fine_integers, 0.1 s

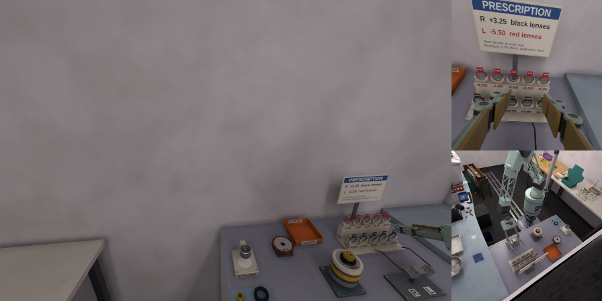R 574 -638 189, 82 -8 -57, -10 -99 0, 67. Camera 72 199 757, 93 -11 -34, -12 -99 0
57351,-63811,18942,27418,-1387,14289,6671

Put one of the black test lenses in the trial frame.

61212,-65191,15142,27818,-748,13876,3381
